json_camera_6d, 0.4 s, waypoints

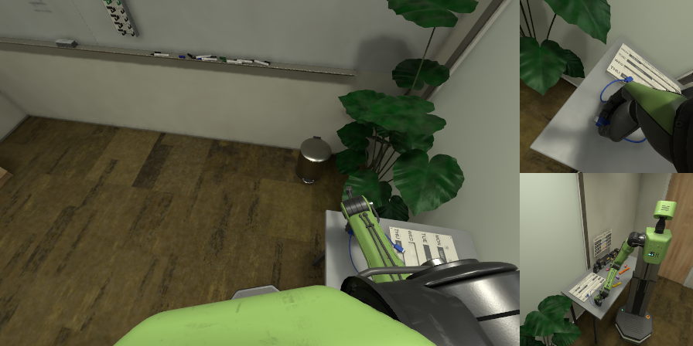R 346 216 823, -20 49 85, 96 27 8, 12, tips 15 33 124, 24 60 125, 7 60 125, -10 42 56. Base. Head -9 57. Camera 845, 0 -54 -84
{"arm": {"position": [0.346, 0.216, 0.823], "rotation": [0.188, -0.830, 0.526, 0.961, 0.267, 0.077], "gripper": 0.012, "thumb": [0.015, 0.033, 0.124], "index": [0.024, 0.060, 0.125], "middle": [0.007, 0.060, 0.125], "ring": [-0.010, 0.042, 0.056]}, "base": [0.000, 0.000, 0.000], "head": [-0.150, 1.000]}

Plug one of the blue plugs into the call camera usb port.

{"arm": {"position": [0.346, 0.212, 0.816], "rotation": [0.189, -0.828, 0.529, 0.958, 0.273, 0.084], "gripper": 0.000, "thumb": [0.017, 0.054, 0.116], "index": [0.022, 0.051, 0.122], "middle": [0.006, 0.050, 0.121], "ring": [-0.010, 0.042, 0.056]}, "base": [0.000, 0.000, 0.000], "head": [-0.148, 1.000]}
